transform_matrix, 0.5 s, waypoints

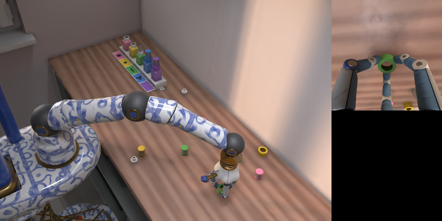R 524 -425 41, 1 1 -100, 60 80 2, 31, tips 0 -23 146, 20 12 146, -20 12 146. Base. Camera -41 -921 1110, 39 62 -69, 85 -53 1
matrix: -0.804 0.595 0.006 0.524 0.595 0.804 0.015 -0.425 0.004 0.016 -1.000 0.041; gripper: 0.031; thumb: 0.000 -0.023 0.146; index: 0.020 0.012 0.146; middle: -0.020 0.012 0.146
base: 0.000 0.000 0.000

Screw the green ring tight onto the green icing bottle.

matrix: -0.999 0.051 -0.004 0.556 0.050 0.999 0.012 -0.275 0.004 0.012 -1.000 0.093; gripper: 0.017; thumb: 0.000 -0.002 0.135; index: -0.007 -0.004 0.128; middle: 0.008 -0.004 0.128
